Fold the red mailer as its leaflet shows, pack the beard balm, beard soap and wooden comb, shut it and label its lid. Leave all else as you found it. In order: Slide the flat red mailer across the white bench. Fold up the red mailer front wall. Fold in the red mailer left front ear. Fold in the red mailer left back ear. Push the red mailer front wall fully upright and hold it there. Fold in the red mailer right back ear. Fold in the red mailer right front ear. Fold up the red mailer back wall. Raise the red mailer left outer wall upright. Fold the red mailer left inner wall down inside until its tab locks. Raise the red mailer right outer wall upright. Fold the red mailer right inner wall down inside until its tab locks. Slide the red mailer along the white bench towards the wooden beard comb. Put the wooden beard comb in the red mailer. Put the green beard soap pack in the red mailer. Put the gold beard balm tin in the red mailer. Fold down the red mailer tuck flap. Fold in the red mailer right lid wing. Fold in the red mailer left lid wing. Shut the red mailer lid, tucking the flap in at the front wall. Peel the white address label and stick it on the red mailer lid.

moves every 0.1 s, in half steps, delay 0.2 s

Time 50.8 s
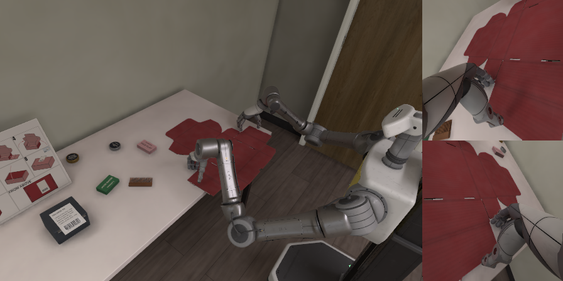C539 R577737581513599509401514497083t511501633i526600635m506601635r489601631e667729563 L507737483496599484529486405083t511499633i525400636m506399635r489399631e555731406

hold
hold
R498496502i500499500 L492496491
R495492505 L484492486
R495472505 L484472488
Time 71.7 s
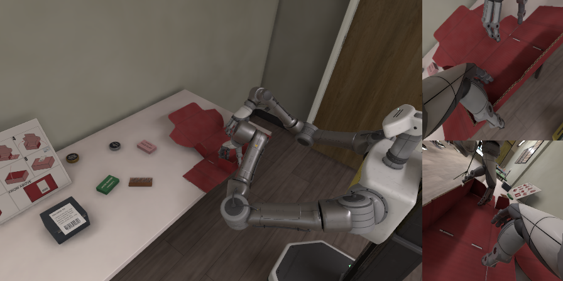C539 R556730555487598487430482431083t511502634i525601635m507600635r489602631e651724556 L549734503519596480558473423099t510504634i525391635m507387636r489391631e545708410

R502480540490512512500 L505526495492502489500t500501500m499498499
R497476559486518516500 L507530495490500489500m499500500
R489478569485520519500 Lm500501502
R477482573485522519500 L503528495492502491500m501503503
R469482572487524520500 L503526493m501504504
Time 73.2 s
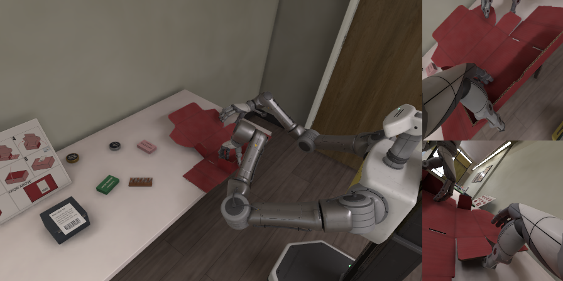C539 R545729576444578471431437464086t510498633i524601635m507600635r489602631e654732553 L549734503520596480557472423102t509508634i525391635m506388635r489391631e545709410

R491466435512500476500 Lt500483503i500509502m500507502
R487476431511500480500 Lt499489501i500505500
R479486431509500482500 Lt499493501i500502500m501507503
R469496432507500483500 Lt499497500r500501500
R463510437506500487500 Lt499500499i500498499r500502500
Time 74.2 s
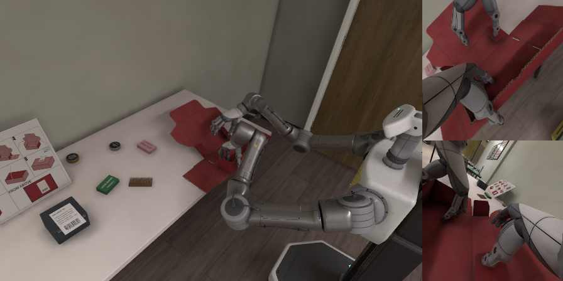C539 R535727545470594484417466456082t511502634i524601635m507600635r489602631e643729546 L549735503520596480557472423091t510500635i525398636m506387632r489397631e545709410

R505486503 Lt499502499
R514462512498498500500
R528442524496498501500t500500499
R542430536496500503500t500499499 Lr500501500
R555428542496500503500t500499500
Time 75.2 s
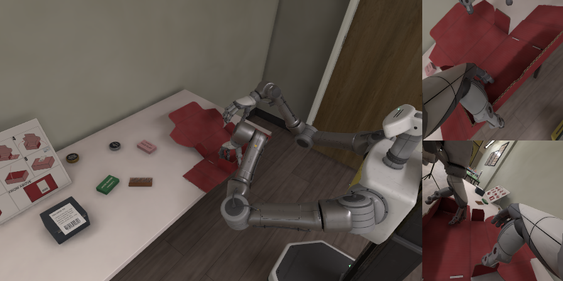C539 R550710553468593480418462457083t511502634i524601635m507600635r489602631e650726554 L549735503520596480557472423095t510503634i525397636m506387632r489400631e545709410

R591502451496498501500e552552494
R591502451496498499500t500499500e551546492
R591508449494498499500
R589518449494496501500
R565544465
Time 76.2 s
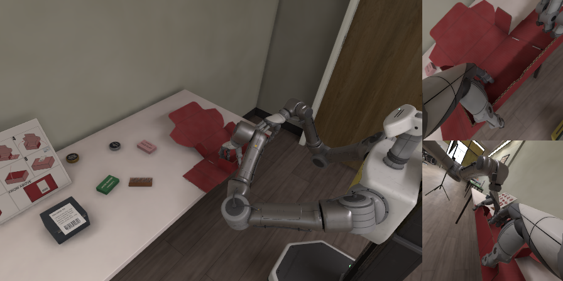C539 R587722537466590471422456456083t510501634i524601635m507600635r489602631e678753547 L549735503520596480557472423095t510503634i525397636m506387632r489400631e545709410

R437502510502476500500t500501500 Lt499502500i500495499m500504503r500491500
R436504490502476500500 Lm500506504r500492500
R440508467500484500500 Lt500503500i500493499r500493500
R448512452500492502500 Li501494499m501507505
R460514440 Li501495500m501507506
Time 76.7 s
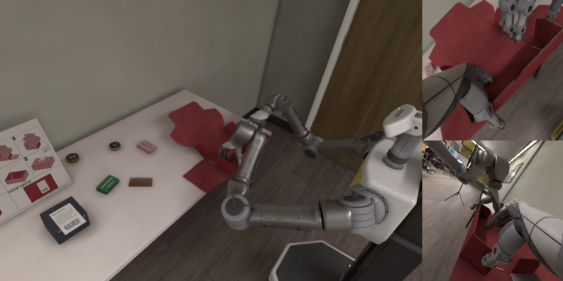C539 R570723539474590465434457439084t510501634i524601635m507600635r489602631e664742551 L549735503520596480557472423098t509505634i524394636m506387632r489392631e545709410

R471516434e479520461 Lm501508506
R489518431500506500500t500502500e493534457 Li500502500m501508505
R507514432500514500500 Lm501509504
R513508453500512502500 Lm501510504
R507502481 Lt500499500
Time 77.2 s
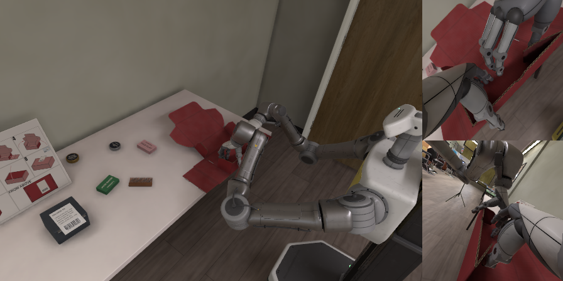C539 R563728523473590465433457440083t510501634i524601635m507600635r489602631e657745543 L549734503520596480557472423101t509507634i525391635m506388634r489391631e545709410

Lm501510504
Lm501510504
Rt500503501i500499500m500499500r500499500 Lm501510504
R497490509t501506500i500495500m500496500r500496500 Lt500497501m501510504
R494474523t501509500i500492500m500493500r500492500
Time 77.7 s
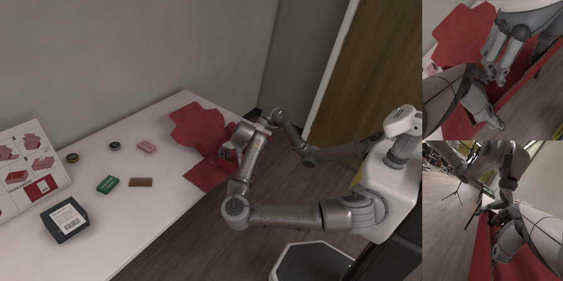C539 R564728519472590466431456442083t511502634i524601635m507600635r489602631e659749540 L549734503519596481557473423101t509508633i525391635m507390635r489391631e545709410

R493456542t502510500i500490500m500490500r500490500 Lm501511503
R497440555t502510500i500489500m500489500r500489500
R504436562t502511500i500489500m500489500r500490500
R513436565t502510500i500489500m500489500r500489500 Lm500511503
R514450571509500494500t501509500i500489500m500489500r500489500
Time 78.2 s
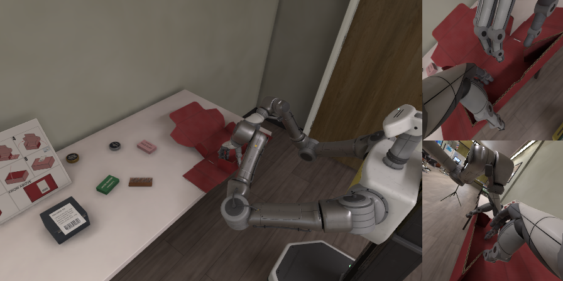C539 R563719527471590466431456442060t512513634i524589635m506590635r489590631e656742546 L549734503519596481557473423100t509507634i525391635m507390636r489391631e545709410

R508468576522496486500t501508500i500495500m500495500r500495500e485428547
R493484570532494483500t500502500i500495500m500495500r500495500 Lm500512503
R475492557534494482500t500502500r500496500 Lt500498500
R461498547536496482500t500503499m500498499
R454504538536498482500t500499500i501500500m500499500r500499500
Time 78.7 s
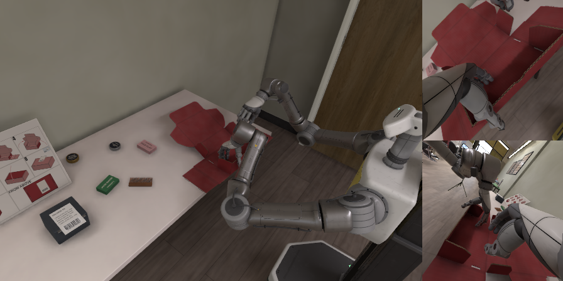C539 R564709548481596481430474434034t514525634i524575635m506575636r489577631e653725558 L549734503520596480557473423099t509506634i525391635m506390635r489391631e545709410

R446516539534498484500t500501500i501500500 Lm501512502
R438528543532496487500t500507499i500496499m500498500
R445554537518494487500t500499500i499500500m500499500 Lt500501500
R462582526500492486500t500499500i499500500r500499500
R479582518494494491500t500510498i499494499m500496499r500496500 Lm500513503
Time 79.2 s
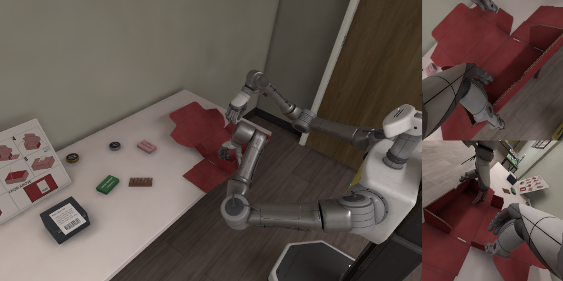C539 R551713562497600509431505428026t515530633i525572635m506573635r489574631e642705559 L549734503520596480557472423098t509505634i525391635m507390635r489391631e545709410

R489558508497498496500t500500501i501499500m500498500r500498500
R494540501t500502501i501497500m500495500r500496500
R496534499t500500502i501498501m500496501r500495500
R498524498m500495500r500495500 Lt500498500
R498512500t501505500i500496500m500495500r500495500 Lm500511504
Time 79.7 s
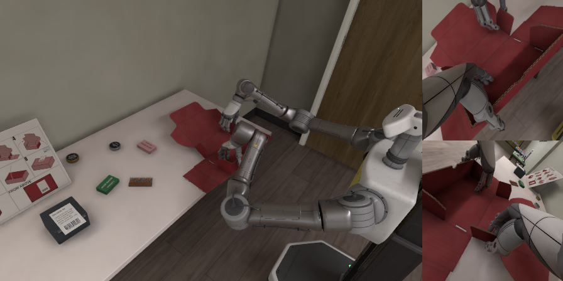C539 R547730565504600506434507425022t515531634i525570635m506569635r489571631e636703554 L549734503520596480557472423099t509507633i525391635m507392635r489391631e545709410

Rt501506500i500495500m500495500r500495500
Rt501506500i500495500m500495500r500495500 Lt500499501
Rt500501500i500495500m500495500r500495500
Ri500495500m500495500r500495500
Ri500495500m500495500r500495500 Lm500510503
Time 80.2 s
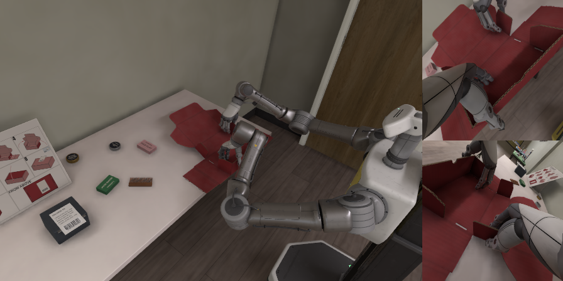C539 R546732565503600506434507425008t516538635i525563636m506561636r489562631e636704554 L549734503520596480557472423099t509507634i525391635m506392635r489391631e545709410

Ri500495500m500496500r500495500
Rt501514496i498493497m500497498
Rt504531487i497485493m499492495
Rt506544477i495479489m499488493r500492497
R502498498t505541476i495478488m499486492r500491496 Lt500497500m500509503
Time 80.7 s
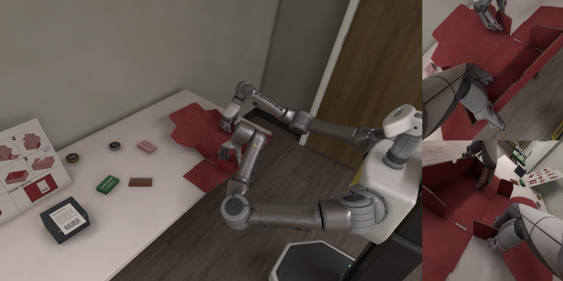C539 R546732565503600506434507425000t517540634i524555635m506556635r489556632e636704554 L549734503520596480557472423099t509507634i525391635m507392635r489391631e545709410

Rt505540477
Rt505540477
Rt505540477
Rt505540477
R504498497503502504500t505540477 Lt500501500m500508503
R508494497510502511500t505540477
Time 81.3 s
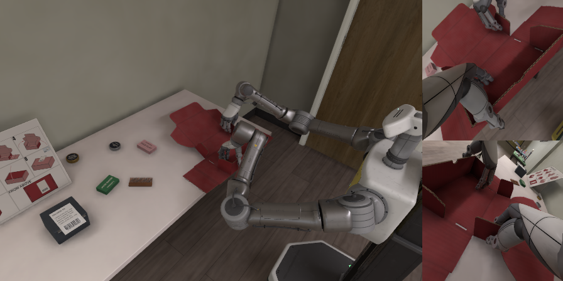C539 R546732565503600506434507425000t517542633i524555635m509555635r488555631e636704554 L549734503520596480557472423097t510505634i525391635m507392635r489391631e545709410

R513492494515502518500t505540478
R518492489520502523500t505540477r501491496
R522492488525502526500t505540477
R520492487525500528500t505540477 Lm500507503
R518494487525500528500t505540477 Lm500506503
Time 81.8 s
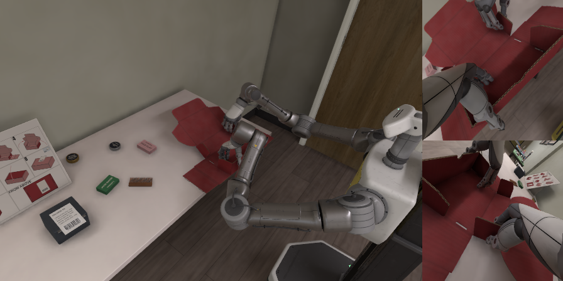C539 R548731564491598517433507426000t517542633i524555635m509555635r488555632e644713557 L549734503520596480557472423099t509507633i525391635m507393635r489391631e545709410

R518496487525502526500t504540477
R520498485525500528500t504540478
R520500485525500528500t504540478 Lm499505503
R518502485525500528500t504540478e542554487 Lt500498501
R518506485525500528500t504540478m497486492 Lm499504503
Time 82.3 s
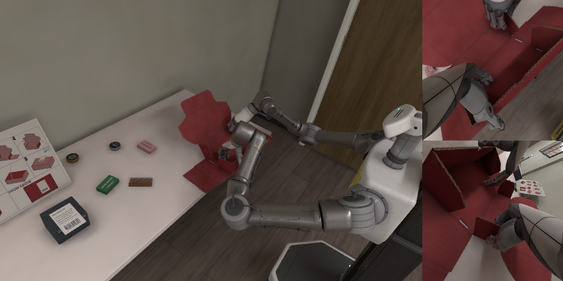C539 R552729561467586539431506428000t517542633i524555635m509555635r489555632e658728559 L549734503520596480557472422099t509507633i525391635m507393635r489391631e545709410

R518508485525500528500t504540478r500490495
R518510485527500528500t504539478 Lm499503502
R516512487527502528500t504540478m502488494
R516514487525502528500t504540478
R513518492525500526500t504540478 Lm499503503
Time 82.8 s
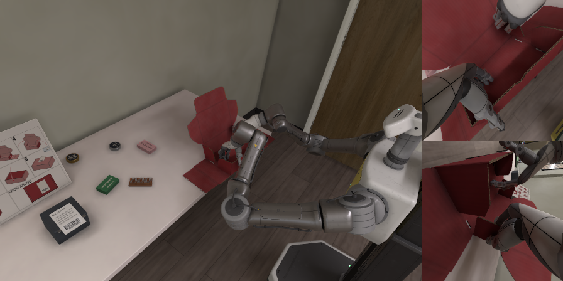C539 R556729558446562557430504429000t517542634i524555635m502555635r488554632e670742555 L549734503520596480556472422099t509508634i525391635m507393635r489391631e545709410

R508522497523500527500t504540478m503488493 Lt501496500
R500522498517508519500t503539478
R492524499510518511500t503539478m501487493r501490495e489546435 Lm498503503
R488524500505528503500t503539478 Lm499503503
R488526498502532500500t506541476m499488493r500492496 Lt500502500
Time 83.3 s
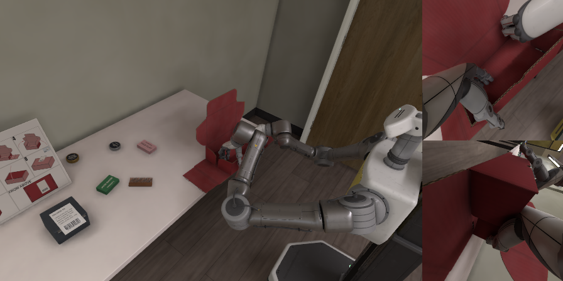C539 R559729555436535568427502431000t517542633i524555634m507555635r488555632e680754546 L550734503520596480556472423097t510504634i525391635m507392635r489391631e545709410

R488524500502526502500t506542476 Lt500503500
R490524504502514502500t506542476
R495524507500506500500t506542476 L505516493490498491500t500503500i500499501m499501503r500498500
Rt506542476 L507498491495498493500t500503500i500497500m499499503r500497500
Rt506542476 L505480493497504496500t501496500i500506500m500506500r500504500
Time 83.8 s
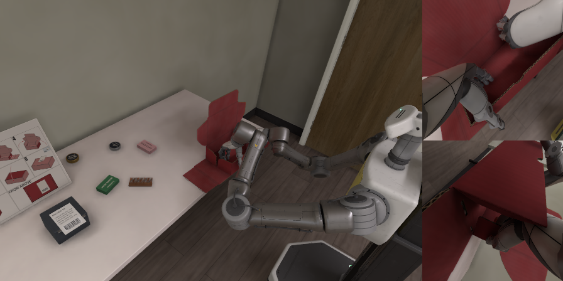C539 R558730554450532580415502447000t517542634i524554634m509555635r488555632e672760533 L550734503520596480556472422099t509506634i525391635m506392635r489391631e545709410

Rt506542476 L500466498500512500500t501491500i499511500m500510499r500508500
Rt506542476 L496450503503522504500t502489500i500509499m501508498r500511500
R495524507t506542476 L492438503507530507500t502490500i500507499m501507499r500511500
Rt506542476 L490438502508534509500t502490500i500508500m500508500r500511500
Rt506542476 L491450497508536509500t502489500i500510500m500509500r500511500
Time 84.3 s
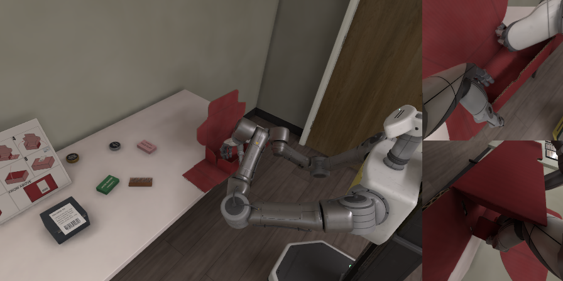C539 R558730554450533580415502447000t517542634i524554634m509555635r488555632e672760533 L550729502518596479552473419087t510501634i525398636m506397636r489395631e544705410

Rt506542476 L493462495506536509500t502490500i500511500m500510500r500510500
Rt506542476 L492474489506536509500t501496500i500506500m500505500r500505500
Rt506542476 L492482485506536509500t500497500i500505500m500505500r500504500
Rt506542476 L491486481506536511500t500498500i500502500m500501500
Rt506542476 L489488480506536511500t501486498i499508499m500504499
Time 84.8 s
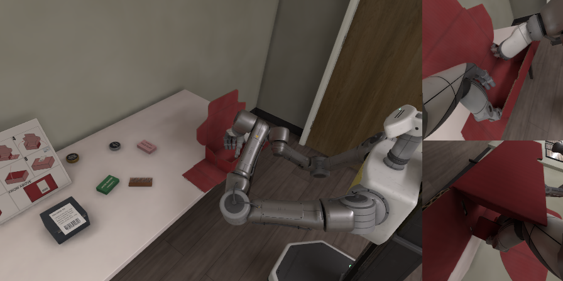C539 R558730554450533580415502447000t517542634i524554634m509555635r488555632e672760532 L547715500501598483522483404057t513485634i525413635m507411635r489413631e541698406

Rt506542476 L484490476504536512500t500499500i500501500m500503500
Rt506542476 L481492473504536512500t500494500i500504500m500504500
Rt506542476 L479494469504534512500t499506501i501497501m500500501
Rt506542476 L476498465504534513500
Rt506542476 L470502462504534513500i500497500m500499500
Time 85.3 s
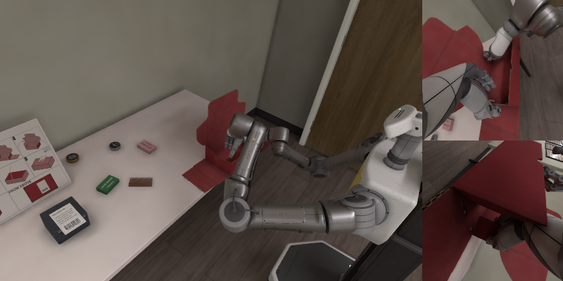C539 R558730554450533580415502447000t517542634i524554634m509555635r488555632e672760532 L543711494485598490489489401046t514479634i525418635m506416635r489415632e540697397

Rt506542476 L458510456506534513500
Rt506542476 L445520446507534515500
Rt506542476 L433528438507534517500
Rt506542476 L425532435509532517500
Rt506542476 L424534454508524513500
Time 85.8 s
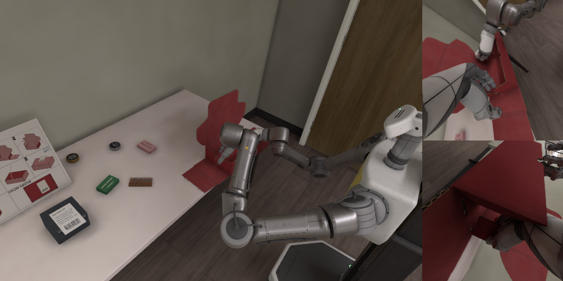C539 R558730554450533580415502447000t517542634i524554634m509555635r488555632e672760532 L532713483471596503459490409051t513483634i525416635m506415635r489415632e541698382

Rt506542476 L431536485503514508500
Rt506542476 L437538508499506506500
Rt506542476 L440536516
Rt506542476 L445530513501502504500
Rt506542476 L455524511501502504500
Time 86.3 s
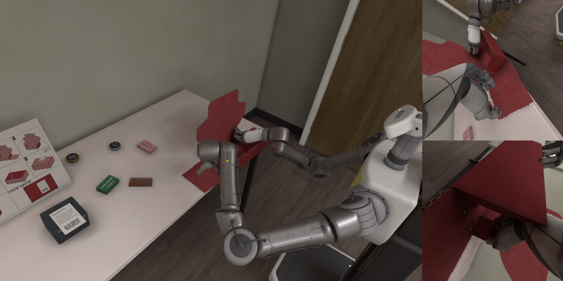C539 R558730554450533580415502447000t517542634i524554634m509555635r488554632e672760532 L513722474463592515443490418051t513483634i525416635m506415635r489415632e543702373

Rt506542476 L473516506
Rt506542476 L489508506
Rt506542476 L498502502
Rt506542476
Rt506542476
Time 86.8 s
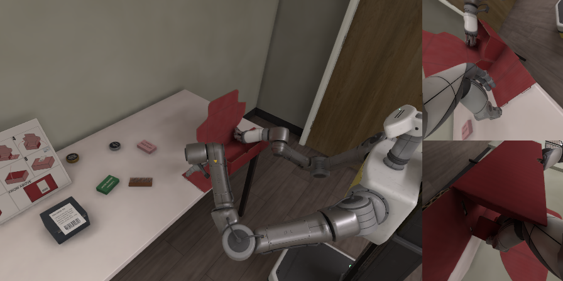C539 R558730554450533580415502447000t517542634i524554634m509555635r488554632e672760532 L502727476461591515443490419051t513483634i525416635m506415635r489415632e543704377

Rt506542476 L493500509498500500500
Rt506542476 L485500523496502499500
Rt506542476 L476504536495504497500
Rt506542476 L465510548493504495500
Rt506542476 L460518551493502495500
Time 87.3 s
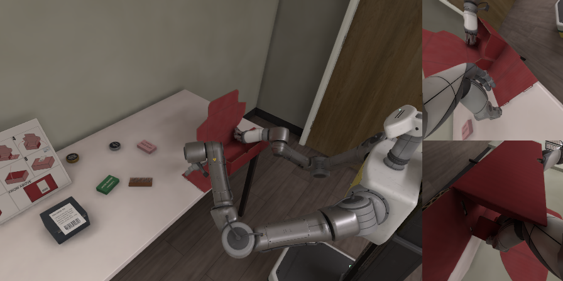C539 R558730554451533580415502447000t517542634i524554634m509555635r488554632e672760532 L501727478462591514442488419051t513483634i525416635m506415635r489415632e542703380

Rt506542476 L461528549495502497500
R497520507t506542476 L468536538
R495514507t506542476 L480536524
R495510507t506542476 L493528507
R497510507502500500500t506542476 L505512495500498502500
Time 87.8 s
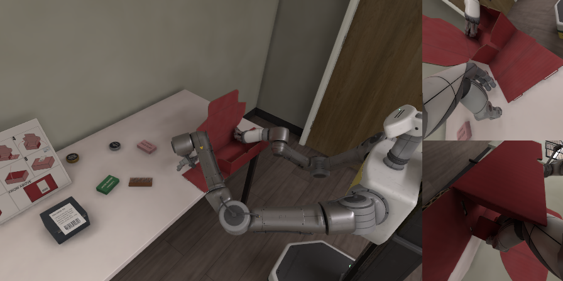C539 R558730554451533580415502447000t517542634i524554634m509555635r488554632e672760532 L491734489466593511440488421051t513483634i525416635m506415635r489415632e541701399

R499510506502498500500t506542476 L514502488500496502500
R501512504500496502500t506541476 L521502482500494500500
R501512504500494502500t506541476 L525502482498492500500
R501510506500494500500t506541476 L527502479498492500500
R501510506500494500500t506541476 L523502482500494500500i501499501
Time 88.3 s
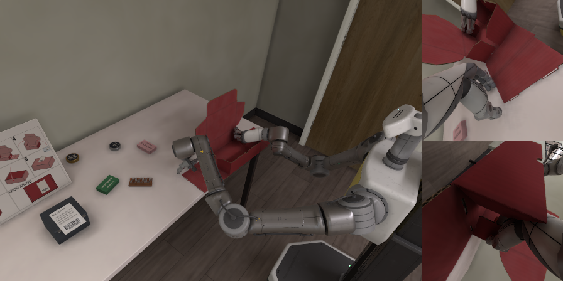C539 R557730555449533580416502445000t517542634i524555634m509555635r488555632e672760534 L492737488465593511442488420051t513483634i524416635m506415635r489415632e542704396

Rt506541476 L520502485i502498501
R499514506500498500500t506541476 L511500492498498498500
R499522504t506541476 L500496502
R499524506t506541476 L500484502500500500500
R499524506t506541476 L509468494
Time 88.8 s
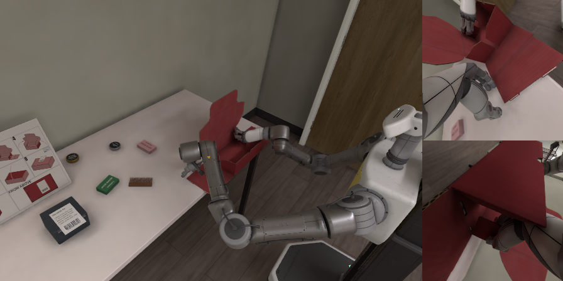C539 R557730555445533577420502441000t517542633i524555634m509555635r488555632e675759537 L497737484464593509446487417051t513483634i524416636m506415635r489415632e542706389

Rt506541476r501493497 L527466477507500507500i499500500
Rt506541476 L546478456517502517500
Rt506541476 L557492442524504522500
Rt506541476 L556500444526504524500
Rt506541476 L552504449527504526500
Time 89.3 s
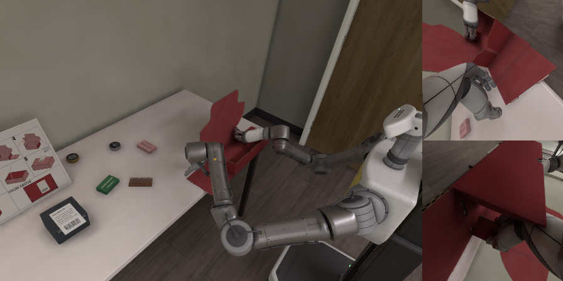C539 R557730555444533576420502441000t517542633i524555634m509555635r489555632e675759537 L502730479458590514447489416052t513483634i525415636m506415635r489415632e544706378

Rt506541476 L550504449525506526500
Rt506541476 L552510447524506524500
Rt506541476 L553522441524506524500
Rt506541476 L554530436522504525500
Rt506541476 L554530434520504525500
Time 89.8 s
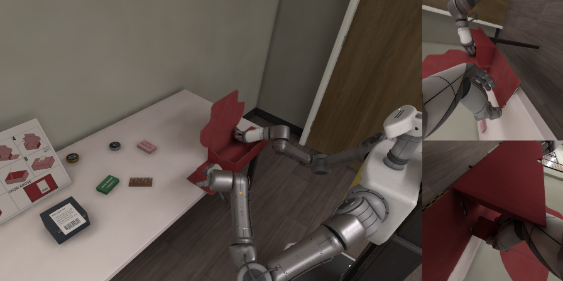C539 R557730555445533576420502441000t517542633i524555634m509555635r489555632e675759537 L516730465440571536445496417052t513483634i525415636m506415635r489415632e557716349

Rt506541476 L549526441518504521500
Rt506541476 L539520453515504518500
Rt506541476 L524514472510502513500
Rt506541476
Rt506541476 L502502500500500502500
